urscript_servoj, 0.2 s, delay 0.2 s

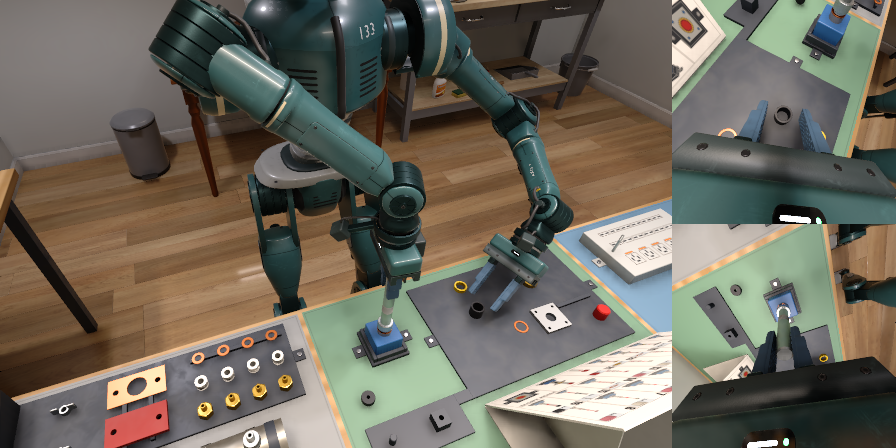R joints 116 4 -133 93 -59 51 165, 442 -17 985, 0 2 -100, -99 13 0, 20. L joints 17 50 -33 94 -90 57 -63, 447 208 859, 21 -68 -71, -96 -29 -1, 45. Torso joints 472. Base. Camera 829 -256 1539, -69 25 -68, 34 94 0
servoj([2.0248, 0.0737, -2.3297, 1.6295, -1.0234, 0.8892, 2.8799]) # right
rq_move(209) # right
servoj([0.2972, 0.8660, -0.5833, 1.6460, -1.5764, 0.9933, -1.1016]) # left
rq_move(151) # left
set_torso([0.472])
set_base([0.000, 0.000, 0.0000])

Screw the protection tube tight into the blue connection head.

servoj([1.9484, 0.1167, -2.2275, 1.6064, -1.1234, 1.0189, 2.2021]) # right
rq_move(175) # right
servoj([0.2965, 0.8664, -0.5830, 1.6469, -1.5764, 0.9928, -1.1014]) # left
set_base([0.000, 0.000, 0.0001])
